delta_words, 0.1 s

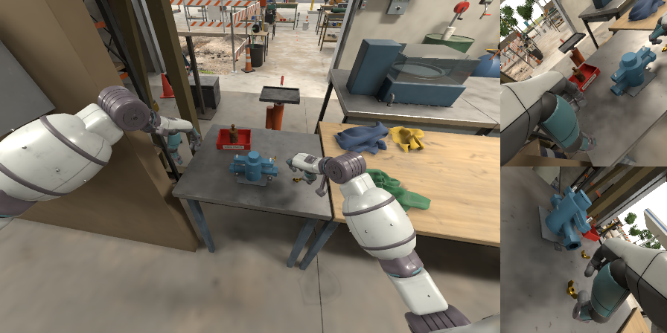R 212 577 524, 9 94 34, -67 -20 72, 18, tips 24 30 133, 25 84 135, 9 54 93. L -229 429 496, 0 100 0, -42 0 -91, 61, tips 21 -17 153, 33 -99 155, 9 -99 155. Base. Head -12 45. Camera 623, 0 71 70, 100 0 0

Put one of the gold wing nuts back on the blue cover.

R down 4 away 1 tipnear 4 cw 9 tipleft 3 close 1t500501500i500498499m500500500 L right 0 close 1t500500500i500500500m500500500 B500500500 E500500
